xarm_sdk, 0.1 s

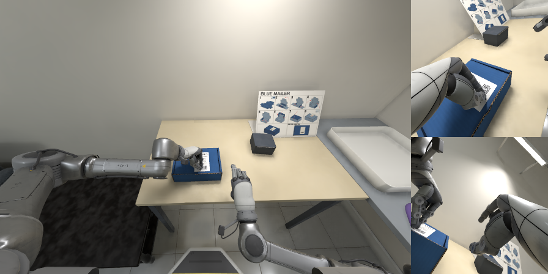R 425 -113 155, 88 3 -47, 47 1 88, 34, tips 13 16 134, 16 86 135, 7 47 80, -11 44 71. L 505 25 89, -18 -29 -94, -84 54 0, 0, tips 18 -44 133, 18 -53 135, 7 -48 68, -11 -46 61. Base. Head 0 45. Camera 134 0 666, 71 0 -71, 0 -100 0
right.set_servo_cartesian([425.1, -112.9, 154.6, 118.0, -0.1, 91.9])
right.set_gripper_position(282)
right.move_thumb(12.8, 15.8, 134.4)
right.move_index(16.4, 85.6, 135.4)
right.move_middle(6.6, 47.2, 80.2)
right.move_ring(-10.7, 43.5, 71.4)
left.set_servo_cartesian([504.9, 24.7, 89.2, -179.8, -19.9, -122.8])
left.set_gripper_position(0)
left.move_thumb(17.6, -44.3, 132.7)
left.move_index(18.3, -53.0, 134.8)
left.move_middle(7.2, -48.1, 68.4)
left.move_ring(-10.9, -46.2, 61.0)
base.move(0.0, 0.0, 0.0)
head.move(0.0, 45.0)

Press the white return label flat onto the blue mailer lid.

right.set_servo_cartesian([426.0, -113.0, 154.2, 118.1, -0.1, 91.9])
right.set_gripper_position(278)
right.move_thumb(13.0, 15.8, 134.5)
right.move_index(16.5, 85.9, 135.4)
right.move_middle(6.8, 47.3, 79.8)
right.move_ring(-10.8, 43.5, 71.5)
left.set_servo_cartesian([503.0, 30.7, 104.0, -179.9, -19.9, -122.7])
left.move_thumb(22.6, -76.4, 116.7)
left.move_index(25.3, -20.6, 114.9)
left.move_middle(7.2, -48.1, 68.3)
left.move_ring(-10.9, -46.2, 60.1)
base.move(0.0, -0.1, 0.0)
